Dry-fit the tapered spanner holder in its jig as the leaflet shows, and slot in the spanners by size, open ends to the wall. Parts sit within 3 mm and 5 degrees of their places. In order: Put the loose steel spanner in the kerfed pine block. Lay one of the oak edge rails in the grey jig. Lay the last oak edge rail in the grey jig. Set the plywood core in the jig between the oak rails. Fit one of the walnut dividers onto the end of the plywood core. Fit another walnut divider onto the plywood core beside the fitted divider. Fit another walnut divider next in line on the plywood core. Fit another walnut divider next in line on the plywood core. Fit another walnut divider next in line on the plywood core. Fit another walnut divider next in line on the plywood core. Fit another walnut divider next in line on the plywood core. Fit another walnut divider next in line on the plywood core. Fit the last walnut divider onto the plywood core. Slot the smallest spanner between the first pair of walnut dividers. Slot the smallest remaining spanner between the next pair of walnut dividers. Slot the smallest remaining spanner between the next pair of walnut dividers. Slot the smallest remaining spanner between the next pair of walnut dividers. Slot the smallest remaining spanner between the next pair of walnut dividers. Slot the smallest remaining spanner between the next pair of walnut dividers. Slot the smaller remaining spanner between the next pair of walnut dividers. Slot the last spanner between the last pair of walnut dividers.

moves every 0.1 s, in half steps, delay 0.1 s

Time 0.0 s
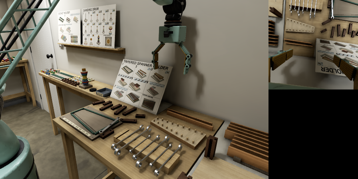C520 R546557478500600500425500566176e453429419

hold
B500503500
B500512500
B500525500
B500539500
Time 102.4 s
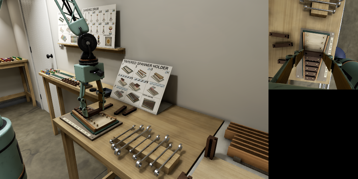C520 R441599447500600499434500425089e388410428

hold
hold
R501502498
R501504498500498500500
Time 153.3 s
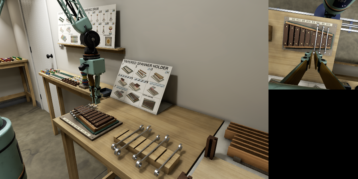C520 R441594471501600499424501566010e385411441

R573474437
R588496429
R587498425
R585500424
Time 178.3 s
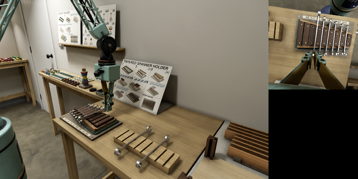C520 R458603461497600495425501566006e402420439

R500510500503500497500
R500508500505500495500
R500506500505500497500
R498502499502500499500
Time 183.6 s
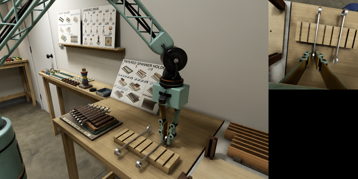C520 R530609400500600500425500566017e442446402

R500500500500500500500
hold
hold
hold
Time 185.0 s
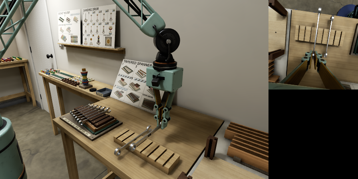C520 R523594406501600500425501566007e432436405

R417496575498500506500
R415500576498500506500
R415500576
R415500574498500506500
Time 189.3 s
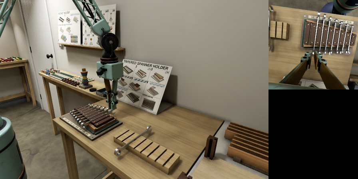C520 R465596457501600499425501566011e399417433

R556450455
R577480438
R581494431
R586500428
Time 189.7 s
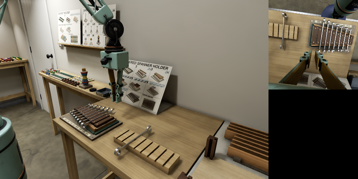C520 R474584450500600500425501566017e396414427

R587502426
R587502426
R586504428499500498500
R586508430
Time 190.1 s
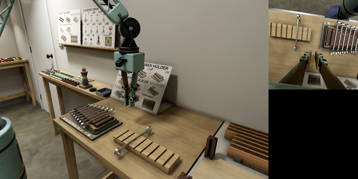C520 R492584435499600500425499566017e407419420

R583516432
R573538439
R555560453
R533562472
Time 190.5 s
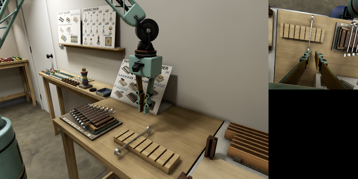C520 R508587421498600501425498566017e419426413

R514546487
R502524499
hold
hold
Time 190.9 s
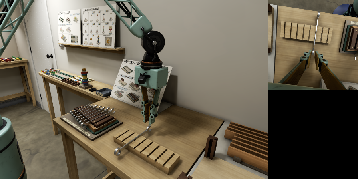C520 R512597418499600500425499566017e427432412

hold
R501514498
R501528498
R501544498500498500500
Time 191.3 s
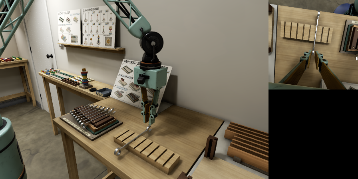C520 R512598418500600500425500566017e427432412

R500548500
R500544500
R500534500
R500520500
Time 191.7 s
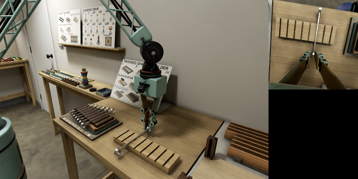C520 R512607418500600500424500566017e432436413

hold
hold
R500498500501500498483
R500500500
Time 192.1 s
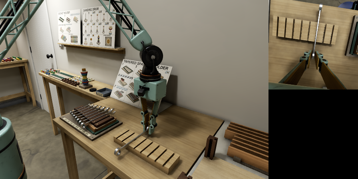C520 R512609418500600500424500566017e433437413

hold
hold
hold
hold
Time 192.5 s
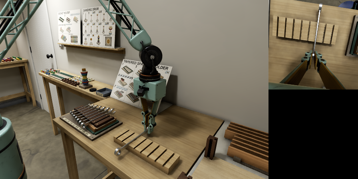C520 R512609418501600500425501566007e433437413

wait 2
R500488500
R497472503
R481454517499500502500
R461450535497500503500
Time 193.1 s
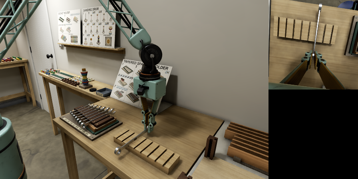C520 R512607418501600500425501566007e431436412

R437464555
R419482569497500503500
R413496575496500505500
R412498577
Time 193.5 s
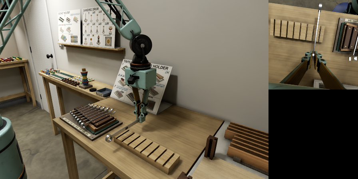C520 R501600428501600499425502566007e421428418

R414498578498500508500
R415500576498498506500
R420500571498498506500
R427504563
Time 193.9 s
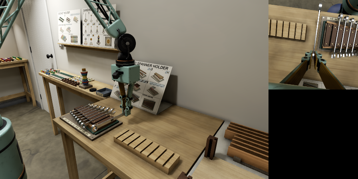C520 R483599444500600496425503566007e411423428

R450508544500500506500
R472512526
R490512508
R498510501
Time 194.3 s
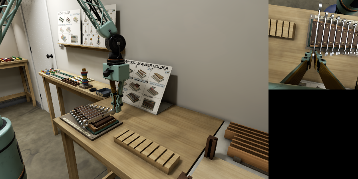C520 R472601454499600495424503565007e407421435

hold
hold
hold
R500500500
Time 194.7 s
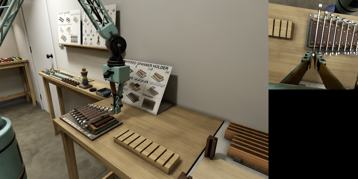C520 R472602454498600496424501565007e408422435

R500502500499502502500
R500506500
R500512500
R500512500501500498500
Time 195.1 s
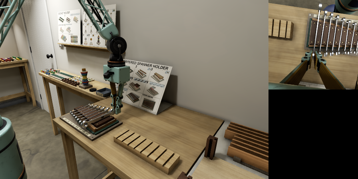C520 R472603454497600496425500566007e409422435

R500510500503500497500
R498506499504500495500
R499506498504500495500
hold
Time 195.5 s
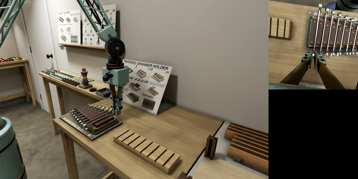C520 R472606454500600498425501566007e410423434

hold
hold
R500500500500500500510
R500500500502500501504
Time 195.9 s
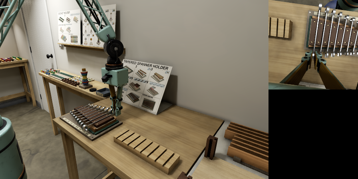C520 R471606453501600499425501566007e409422434

hold
hold
hold
hold
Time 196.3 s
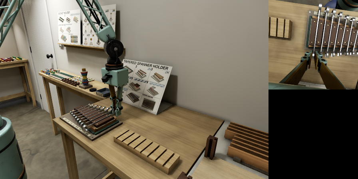C520 R471606453501600500425501566011e409422433

hold
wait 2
R499486502
R499470502
R498442501
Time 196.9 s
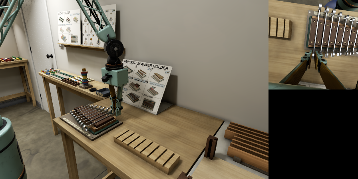C520 R471605454501600500425501566011e409422433

R495420503500500500540
R486406513500500500540
R477406523499500502540
R472410526499500502540
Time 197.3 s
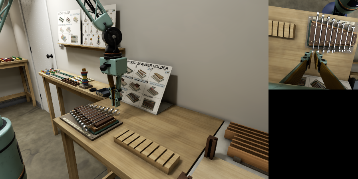C520 R470590455502600500425501566013e397415430

R472416526499500502540
R478436519499500502532
R488462513
R494484507
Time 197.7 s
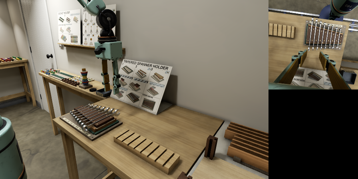C520 R465573459502600499425502566067e382408428

hold
R500500500
hold
hold
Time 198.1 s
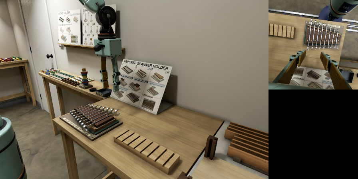C520 R464571460501600499425501566071e381408428

hold
hold
hold
hold
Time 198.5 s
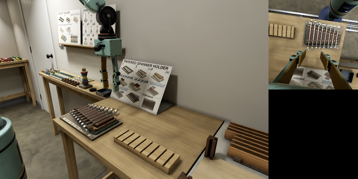C520 R464571460501600500425501566071e381408428

hold
hold
hold
hold
